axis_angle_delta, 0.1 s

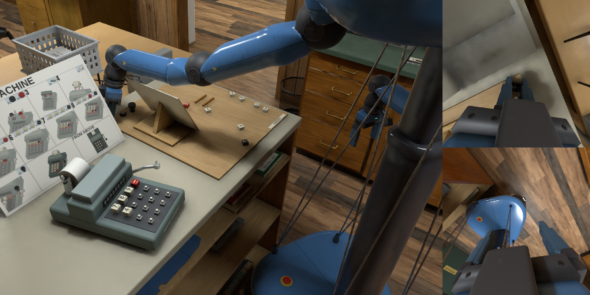R 210 -215 770, 0 0 -100, 0 -100 0, 94. L 613 615 866, 4 26 -97, 99 -17 0, 20. Base. Camera -570 818 1636, 69 -38 -62, -46 -89 3

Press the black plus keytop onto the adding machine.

left position: 0.0 0.0 0.0; gripper: 0.0
base: 0.0 0.0 0.0
